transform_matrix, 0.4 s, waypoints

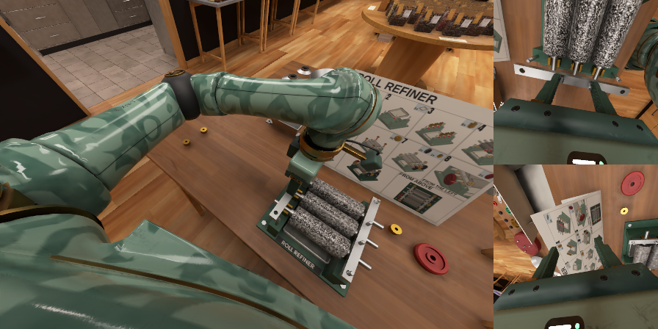R 528 -376 1147, 33 0 -94, -91 26 -32, 68. L 380 -8 975, 2 1 -100, -96 27 -2, 59. Base. Camera 150 28 1320, 53 23 -82, 40 -92 0
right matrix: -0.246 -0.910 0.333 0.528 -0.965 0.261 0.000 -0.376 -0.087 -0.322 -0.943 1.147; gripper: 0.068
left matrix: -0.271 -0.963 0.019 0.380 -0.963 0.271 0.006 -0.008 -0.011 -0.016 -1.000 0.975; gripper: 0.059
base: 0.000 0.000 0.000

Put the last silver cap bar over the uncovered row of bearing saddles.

right matrix: -0.246 -0.910 0.333 0.528 -0.965 0.261 0.000 -0.375 -0.087 -0.322 -0.943 1.148
left matrix: -0.280 -0.960 0.017 0.373 -0.960 0.280 0.005 -0.017 -0.009 -0.015 -1.000 0.973; gripper: 0.049
